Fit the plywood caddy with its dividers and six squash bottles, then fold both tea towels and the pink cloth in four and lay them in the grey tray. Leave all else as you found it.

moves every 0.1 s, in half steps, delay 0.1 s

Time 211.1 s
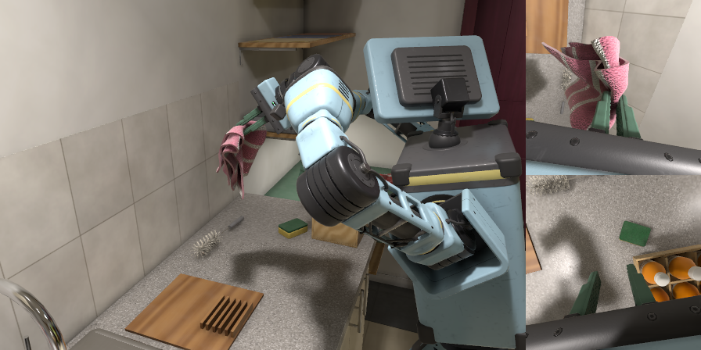C521 R532621565477597511542500591039e599573612 L487562486425557534448418524010e528560396

B500494500
B500489500
B500484500
B500480500
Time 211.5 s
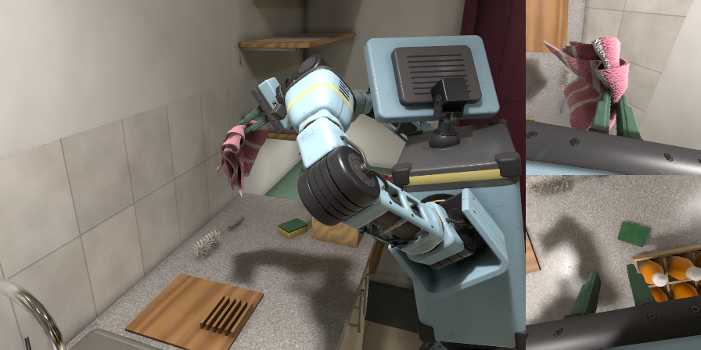C521 R533621567477597511542500591039e600573616 L488562488425557534448418524010e530560399

B500477500
B500474500
B500470500
B501468500
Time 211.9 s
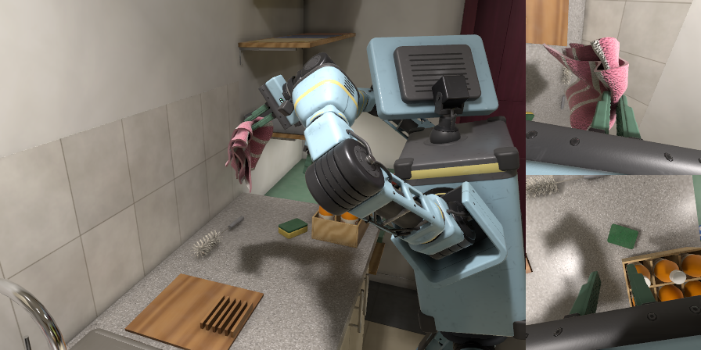C521 R537621577477597511542500591039e605573626 L493562498425557534448418524010e534560410

B501465499
B500464499
B500463500
R502500499 B500462500
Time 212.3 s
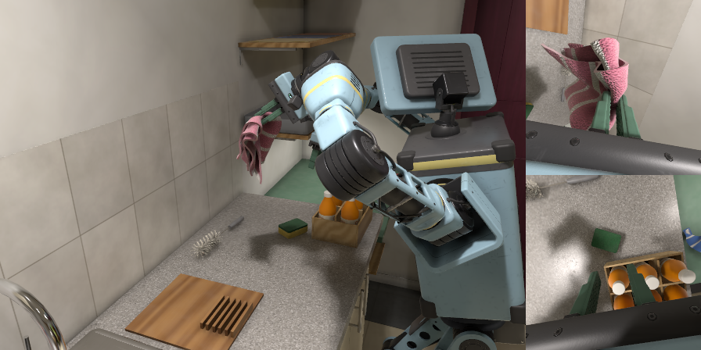C521 R543622591477597511542500591039e611573640 L499562512425557534448418524010e540560424

B500462500
B500462500
L498500501 B501463500
B501465500
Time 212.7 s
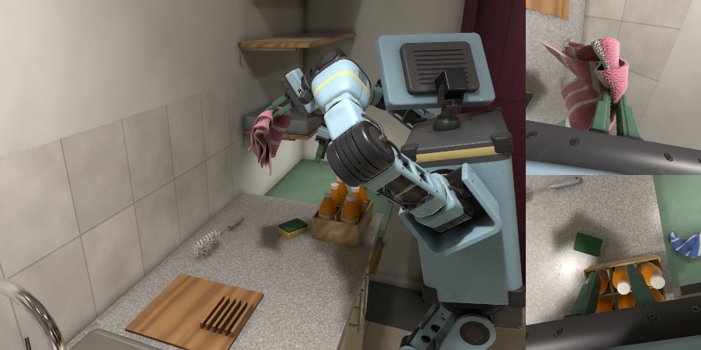C521 R550622606477597511542500591039e618573656 L506562527425557534448418524010e547560439

B500468500
B500471500
B500474500
B500477500
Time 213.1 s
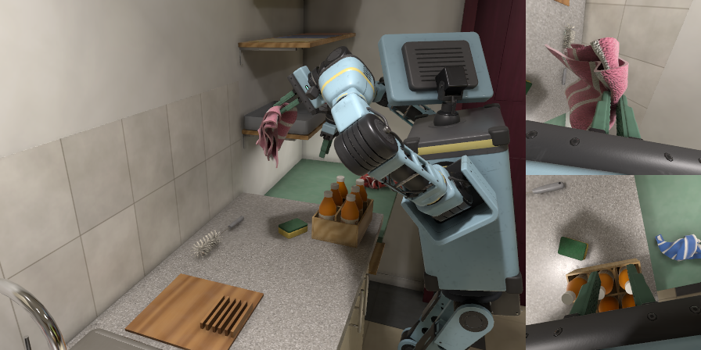C521 R556622619477597511542500591039e623573667 L511562540425557534448418524010e552560451

B500481500
B500485500
B500489500
B500494500
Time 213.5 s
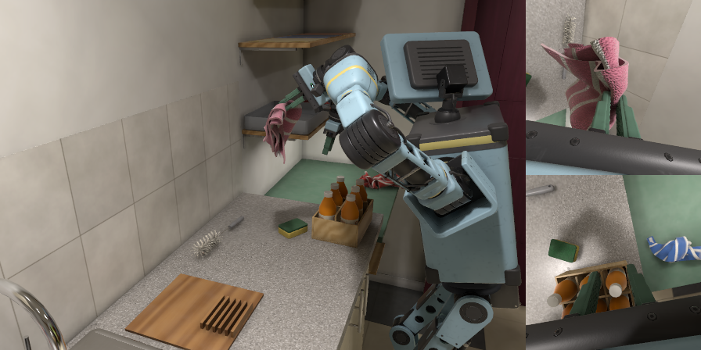C521 R559622626477597511542500591039e626573674 L514562547425557534448418524010e555560457

hold
B500499500
hold
B500497500
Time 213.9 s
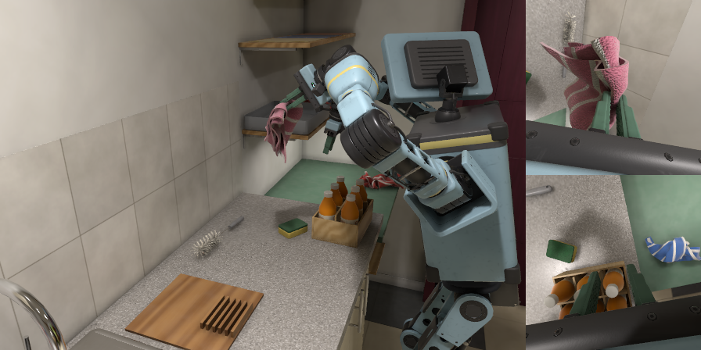C521 R559622626477597511542500591039e626573674 L514562547425557534448418524010e555560458

B500496500
B500495500
B500495500
B500494500
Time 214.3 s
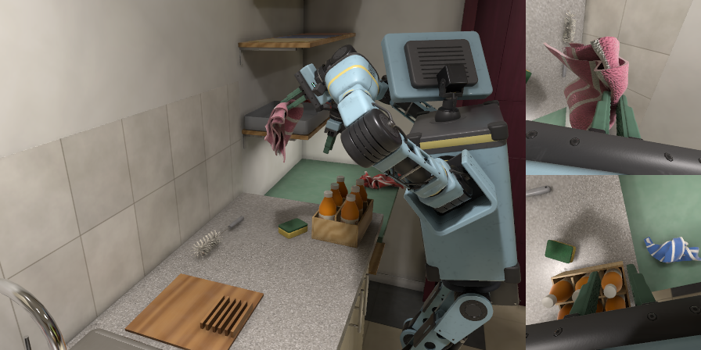C521 R560622628477597511542500591039e627573676 L515562549425557534448418524010e556560460

B500493500
B500492500
B500492500
B500491499
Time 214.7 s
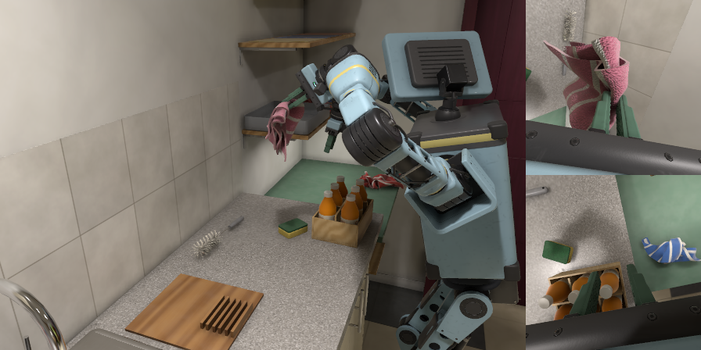C521 R561622631477597511542500591039e628573679 L517562552425557534448418524010e557560462

B500491499
B500490500
B500490501
B500489500
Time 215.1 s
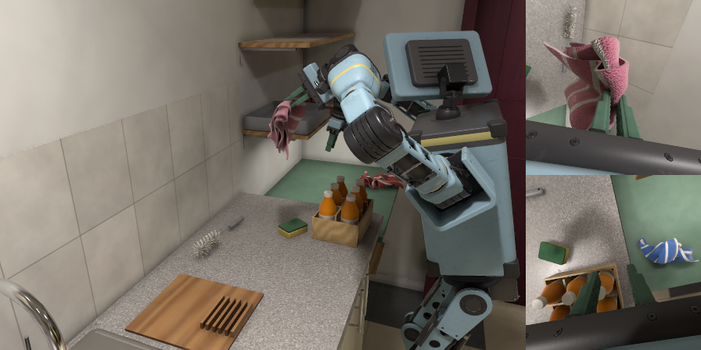C521 R563622635477597511542500591039e630573683 L518562556425557534448418524010e559560466

B500489500
B500489500
B500490500
B500489500
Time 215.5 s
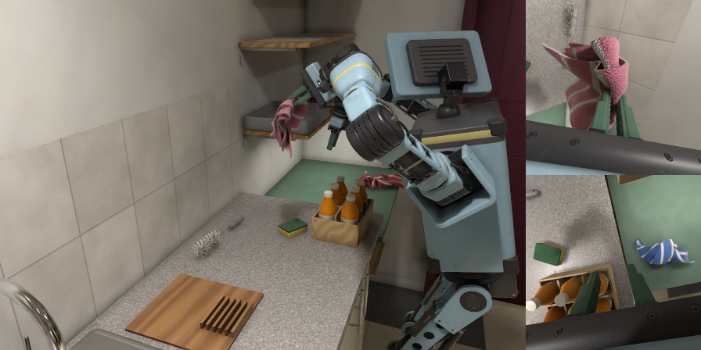C521 R565622639477597511542500591039e632573687 L520562560425557534448418524010e561560471

B500489500
B500489500
B501490500
B501490500
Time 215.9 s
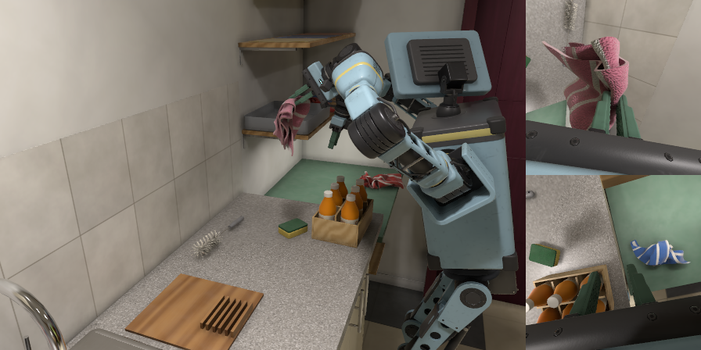C521 R567622643477597511542500591039e634573691 L522562564425557534448418524010e563560475

B500491500
B500491500
B500492500
B500492500
